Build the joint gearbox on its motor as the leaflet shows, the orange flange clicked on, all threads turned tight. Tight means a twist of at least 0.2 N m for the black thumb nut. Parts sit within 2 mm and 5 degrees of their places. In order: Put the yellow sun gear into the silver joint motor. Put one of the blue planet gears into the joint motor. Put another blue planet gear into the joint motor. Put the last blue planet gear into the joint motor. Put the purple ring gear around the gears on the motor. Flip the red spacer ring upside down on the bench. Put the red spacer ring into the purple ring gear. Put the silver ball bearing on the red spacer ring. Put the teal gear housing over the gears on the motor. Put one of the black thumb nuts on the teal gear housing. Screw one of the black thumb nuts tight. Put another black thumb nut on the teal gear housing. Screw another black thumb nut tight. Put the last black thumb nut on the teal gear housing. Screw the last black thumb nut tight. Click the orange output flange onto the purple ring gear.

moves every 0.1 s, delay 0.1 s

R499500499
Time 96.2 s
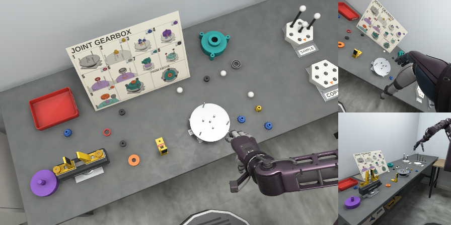C571 R544715291500600500470500595080t513490603i518589604m503590605r489590602l476588586e616651272

hold
Ri501500500r500491501l500498501
Rm501500500r500464495l502480506
Ri502500500m502500500r502446473l505455497
Rr502456456l506448473
Rl503467461
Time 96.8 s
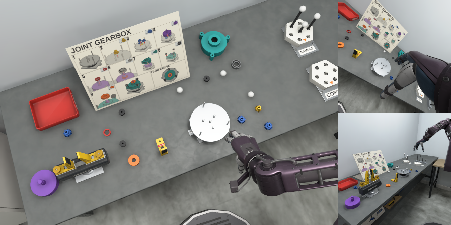C571 R544715291500600500470500595080t513490603i519589604m504590605r489554596l478566591e616651272

Rl502489470
Rl500500486
Rt500501500i500499500m500499500r500501495l501501495
R502503503t500512501i500485501m500488500r500501496
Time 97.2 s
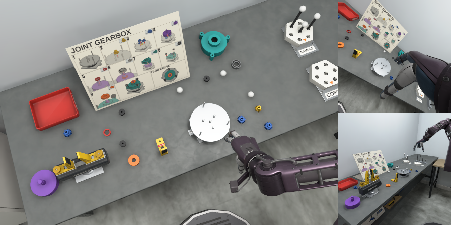C571 R544715291500600500470500595080t513489603i520589604m505590605r491533559l482532553e616651272

R507509510500501500500
R512516518t500514501i500487500m500488500
R516521523500501500500t500512500i500489500m500488500
R519525528t500513500i500488500m500488500
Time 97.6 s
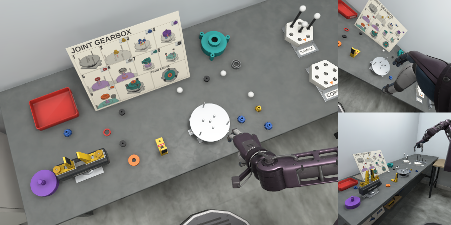C571 R546718295499600500471500596061t513502604i520574605m505578605r491534556l482533550e619654274

R522528532501501500500t500513500i500489500m500488500
R524530534501502500500t500505500i500495500m500495500
R525531535t500503500i500497500m500495500e523537512
R525532536500501499500t500499500i500499500m500499500e525545513
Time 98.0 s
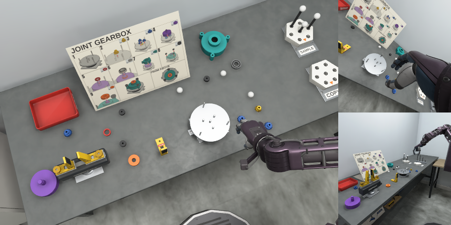C571 R555729307499600500472500596034t513516605i520562605m505564605r491534556l482533550e627664279

R525533537500501499500t501510498i500494499m500494498r500500499l500500499e522544510
R525532536501502500500t500501500i500499500m500499500r501500500l500499500e520539505
R525532536t501512498i499495499m500494499r500500499l500500499e516533502
R525531536501501500500t499498501i500503501m500501501r500500501l500500501e512531502
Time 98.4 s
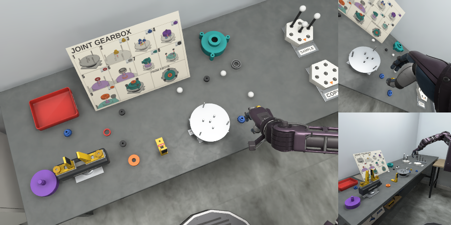C571 R565742322500600499474501597026t513520604i520558605m505560604r492534555l482533550e635681283

R526532536500501500500i500503500e509529502
R526532536
R525531536501502500500
R523532535r500500499l500500499
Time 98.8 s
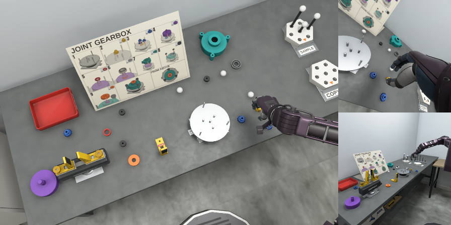C571 R576756337500600499475501597028t513519605i520560605m505561605r492534556l482533551e639692284

R522533533
R518533527501501500500e495522506
R513533521
R507530513501501500500
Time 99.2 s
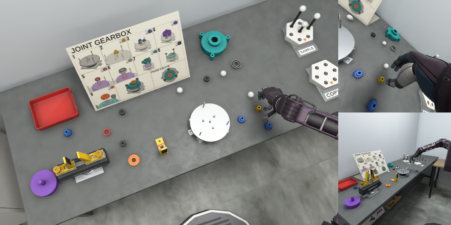C571 R585770351500600499477501597030t512518605i520561605m505561605r492534555l482533550e637700286

R502525506
R500517501
hold
R499501499
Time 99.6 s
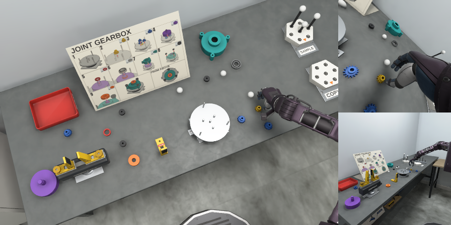C571 R587780354501600500478500597030t512518605i520561605m505561605r492534555l482533550e635706288

hold
hold
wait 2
R498498498
hold
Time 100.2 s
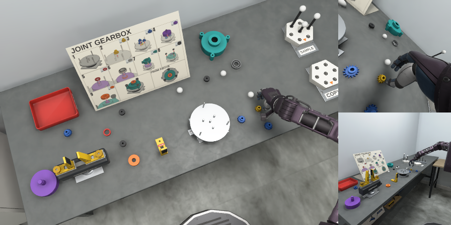C571 R587781354500600500478500597030t512518605i520561605m505561605r492534555l482533550e635706288

hold
hold
R500507497
R501516496
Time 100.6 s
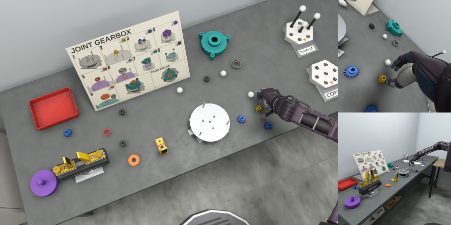C571 R587781354500600500478500597030t512518605i520561605m505561605r492534555l482533550e635706288

R501521496
R500520498t500506500i500496500m500495500
R499517498
R499512499t500506500i500496500m500495500
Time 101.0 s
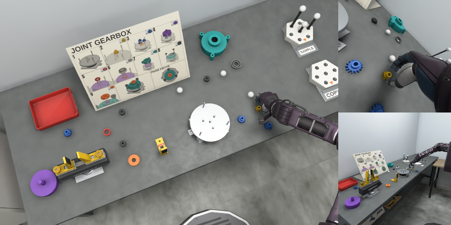C571 R587789353500600500478500597025t512521605i520559605m505559605r492534555l482533550e634710289

R500507499t500505500i500496500m500495500
R500504499t500505500i500496500m500495500
Rt500505500i500496500m500495500
Rt500506500i500496501m500495500
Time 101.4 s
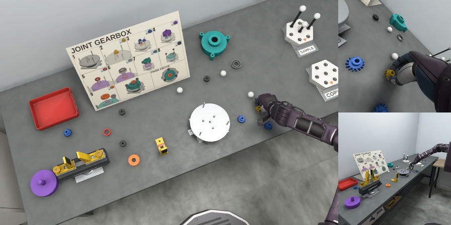C571 R588792353500600500478500597014t513527605i520554605m505553606r492534555l482533550e633713289

Rt500501499i500496500m500500499
R499500499i500495500m500500499
Rt500507498i500498499m500496498
Rt501513497i499496499m500494499r500500499l501500499
